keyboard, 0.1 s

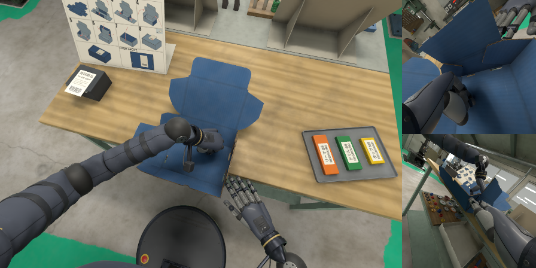R 123 686 21, -23 88 41, -41 -47 78, 28, tips 55 104 74, 24 140 100, 5 153 102, -17 145 97, -40 123 85. L 32 668 208, -3 100 0, -99 -3 -13, 0, tips 21 -44 80, 20 -34 117, 6 -44 74, -10 -40 66, -22 -39 60. Base. Camera 1527, -1 92 39, 100 1 0

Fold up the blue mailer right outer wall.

R> a2 f1 w1 z2 index 1 1 -2 L> index -1 -2 1
